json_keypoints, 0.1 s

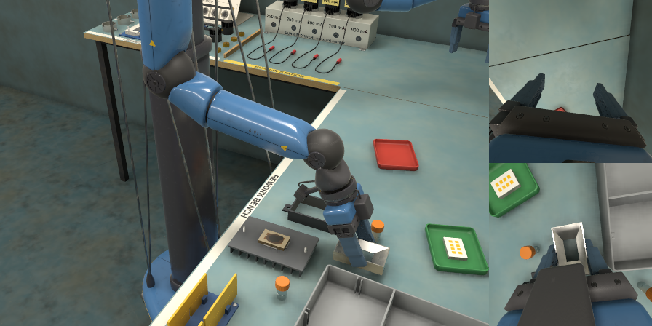R 451 -160 42, 44 6 -90, 13 -99 0, 55. L 456 548 204, 4 2 -100, 96 -28 4, 94. Base. Camera 634 -848 712, -45 69 -57, 83 55 0
{"right": {"points": [398.9, -166.8, 149.5, 446.6, -122.9, 41.7, 456.4, -197.2, 41.8]}, "left": {"points": [451.0, 544.9, 323.6, 511.0, 531.8, 205.9, 401.7, 563.7, 201.7]}, "base": [0.0, 0.0, 0.000]}

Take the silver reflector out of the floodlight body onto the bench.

{"right": {"points": [398.5, -167.1, 141.5, 446.7, -128.0, 33.8, 455.2, -192.7, 33.9]}, "left": {"points": [451.2, 544.8, 323.6, 511.2, 531.7, 205.8, 401.9, 563.7, 201.7]}, "base": [0.0, 0.1, 0.000]}
